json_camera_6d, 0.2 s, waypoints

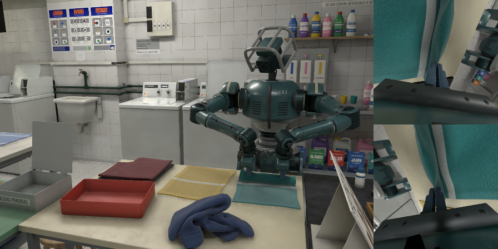R 278 211 1450, 16 77 61, -27 63 -72, 4. L 414 219 1411, 15 78 61, 26 -63 73, 4. Base. Camera 1397, -2 -98 -22
{"right": {"position": [0.278, 0.211, 1.450], "rotation": [0.948, 0.050, -0.314, -0.274, 0.634, -0.724], "gripper": 0.004}, "left": {"position": [0.414, 0.219, 1.411], "rotation": [-0.952, -0.050, 0.301, 0.264, -0.629, 0.731], "gripper": 0.004}, "base": [0.000, 0.000, 0.000]}

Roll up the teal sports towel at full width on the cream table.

{"right": {"position": [0.273, 0.219, 1.436], "rotation": [0.948, 0.045, -0.316, -0.252, 0.712, -0.655], "gripper": 0.000}, "left": {"position": [0.409, 0.227, 1.397], "rotation": [-0.952, -0.047, 0.301, 0.244, -0.709, 0.661], "gripper": 0.002}, "base": [0.000, 0.000, 0.000]}
